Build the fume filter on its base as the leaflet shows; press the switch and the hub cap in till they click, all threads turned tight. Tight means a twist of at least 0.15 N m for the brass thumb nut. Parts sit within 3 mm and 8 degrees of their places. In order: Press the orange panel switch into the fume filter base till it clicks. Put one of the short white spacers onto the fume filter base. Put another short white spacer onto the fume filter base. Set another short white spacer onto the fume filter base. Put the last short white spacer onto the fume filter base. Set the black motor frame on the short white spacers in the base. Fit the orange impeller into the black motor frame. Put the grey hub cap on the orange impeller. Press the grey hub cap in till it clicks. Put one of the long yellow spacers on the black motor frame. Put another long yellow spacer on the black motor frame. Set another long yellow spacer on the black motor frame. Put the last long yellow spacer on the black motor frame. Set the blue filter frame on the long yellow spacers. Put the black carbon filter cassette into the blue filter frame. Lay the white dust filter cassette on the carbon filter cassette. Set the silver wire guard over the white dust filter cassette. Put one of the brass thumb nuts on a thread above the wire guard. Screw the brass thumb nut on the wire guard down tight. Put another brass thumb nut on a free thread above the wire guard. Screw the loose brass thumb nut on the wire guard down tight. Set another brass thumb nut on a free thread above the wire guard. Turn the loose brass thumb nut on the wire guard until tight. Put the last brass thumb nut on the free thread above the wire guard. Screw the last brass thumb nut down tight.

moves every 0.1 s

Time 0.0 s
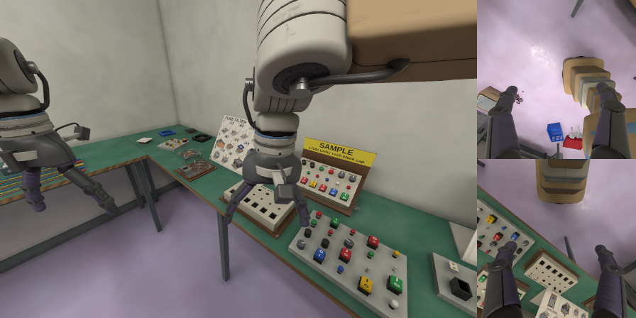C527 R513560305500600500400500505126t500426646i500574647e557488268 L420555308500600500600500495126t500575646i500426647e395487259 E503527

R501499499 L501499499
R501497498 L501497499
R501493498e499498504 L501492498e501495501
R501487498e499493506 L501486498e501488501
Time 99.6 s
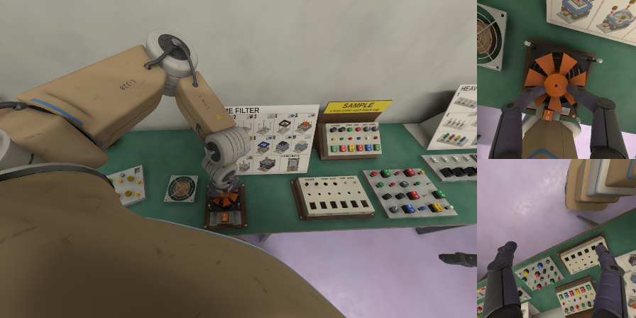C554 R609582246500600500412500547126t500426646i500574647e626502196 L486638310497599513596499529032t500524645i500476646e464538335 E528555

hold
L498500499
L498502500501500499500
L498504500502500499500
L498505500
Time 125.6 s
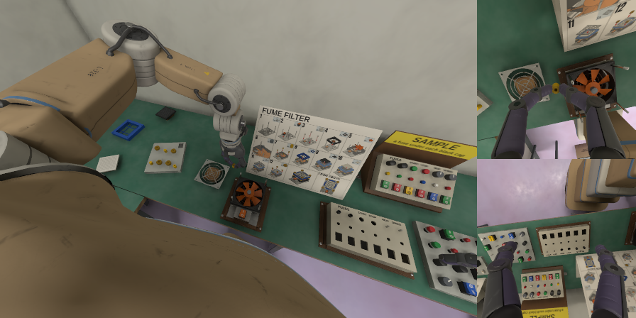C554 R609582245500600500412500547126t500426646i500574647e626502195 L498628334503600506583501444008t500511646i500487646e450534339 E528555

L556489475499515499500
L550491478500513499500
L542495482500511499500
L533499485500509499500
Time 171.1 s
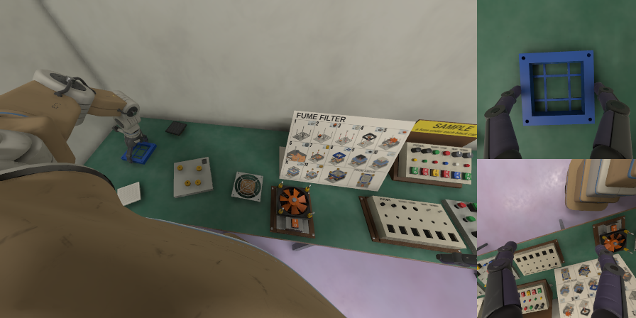C554 R610583246500600500412500547126t500426646i500574647e627503196 L375656374467594508523500597116t500568647i500436647e402552328 E528555

Lt500476504i500538502
Lt500474502i500539500
hold
hold
L501493498t500475503
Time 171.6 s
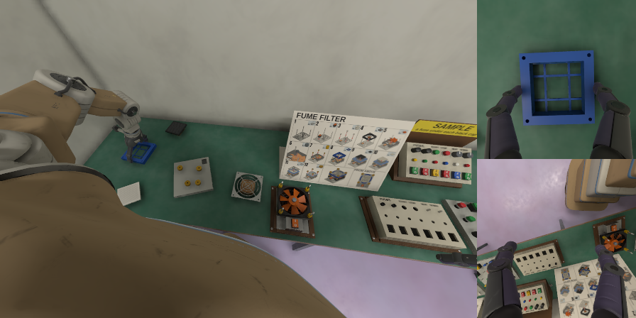C554 R610583246500600500412500547126t500426646i500574647e627503196 L375656374467594508523500597114t500567647i500437647e402552328 E528555

L503486497
L509477495
L517470493
L529465489
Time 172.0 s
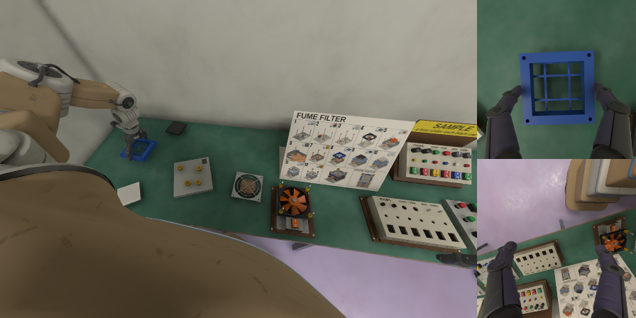C554 R610583246500600500412500547126t500426646i500574647e627503196 L380647372467594508523500597114t500567647i500437647e397545326 E528555

L539464485
L543468484
L541473485
L534479487
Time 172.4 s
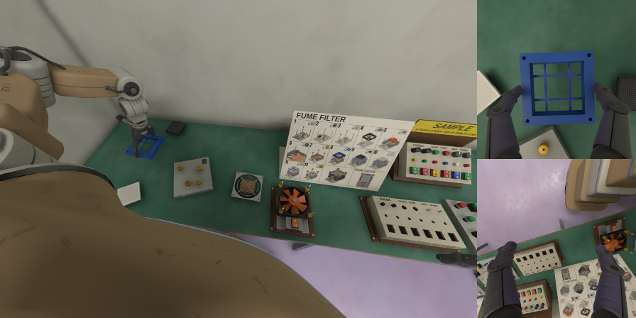C554 R610583246500600500412500547126t500426646i500574647e627503196 L395636367467594509524499597114t500567647i500437647e393539325 E528555

L526484490
L518489492
L511493495499500500500
L505496497
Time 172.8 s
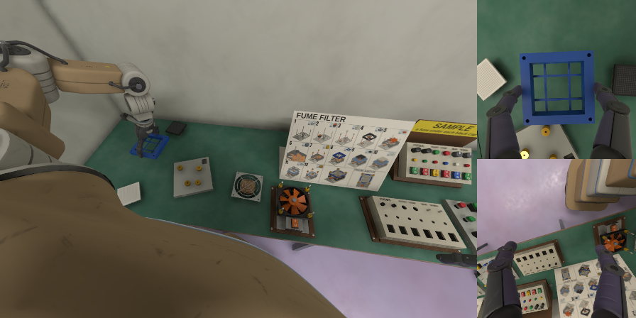C554 R610583246500600500412500547126t500426646i500574647e627503196 L403631364467594508524500597114t500567647i500437647e395537326 E528555

hold
hold
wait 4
L500499498
hold
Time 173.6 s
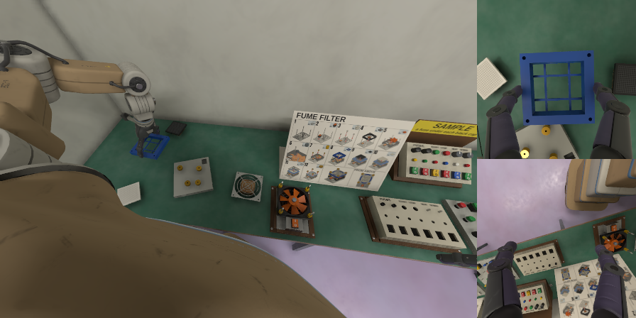C554 R610583246500600500412500547126t500426646i500574647e627503196 L403631363467594508524500597114t500567647i500437647e395537326 E528555

hold
L500498499
B500500499
B500500492
B500500478
B499500461
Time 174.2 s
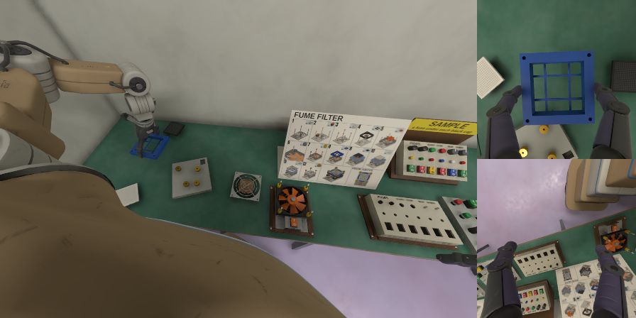C554 R610583246500600500412500547126t500426646i500574647e627503194 L403631363467594508524500597114t500567647i500437647e397537327 E528555

B499500447
B499500436
B499500430
B499500427
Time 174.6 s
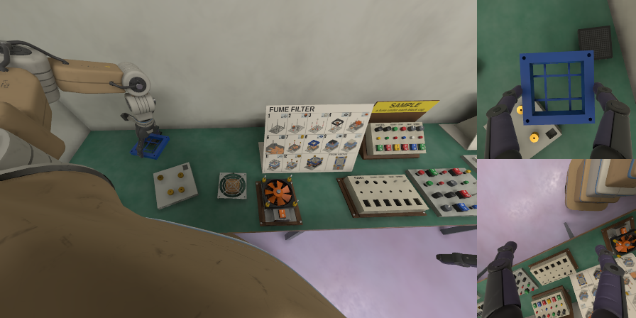C554 R610583246500600500412500547126t500426646i500574647e627503196 L403631363467594508524500597114t500567647i500437647e395537326 E528555

B499500427
B500500434
B500500444
B499500457
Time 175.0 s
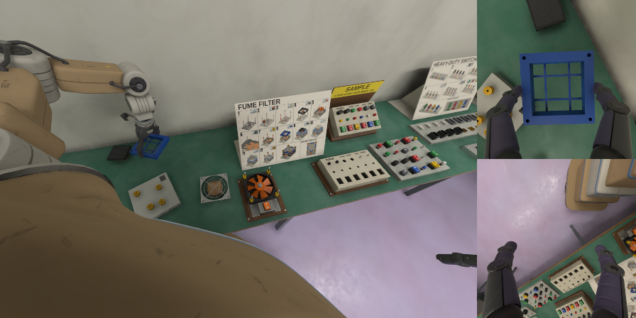C554 R610583246500600500412500547126t500426646i500574647e627503193 L403631363467594508524500597114t500567647i500437647e397537328 E528555

B499500472
hold
hold
hold
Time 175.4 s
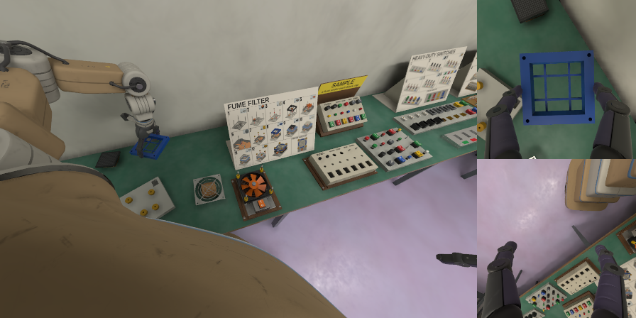C554 R610583246500600500412500547126t500426646i500574647e627503196 L403631363467594508524500597114t500567647i500437647e395537326 E528555

hold
hold
L500497498
L501493498
